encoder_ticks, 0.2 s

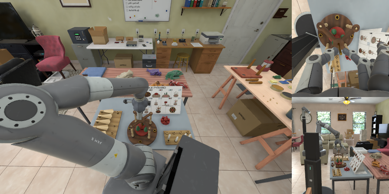R joints -37 36 -111 140 25 66 -53, 228 -287 260, 4 -10 -99, 38 -92 11, 11, tips 0 -18 176, 30 113 166, 0 17 179, -30 112 167. Torso joints 750. Base. Head -61 44. Camera -20 85 863, 35 -62 -70, -87 -49 0
1632,2462,782,3640,2333,2799,1444,11,0,-18,176,30,113,166,0,17,179,-30,112,167,750,0,0,2048,1358,2553

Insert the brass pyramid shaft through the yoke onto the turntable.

1621,2465,763,3632,2316,2819,1444,12,0,-19,176,30,124,158,0,17,178,-30,124,158,750,0,0,2048,1358,2553
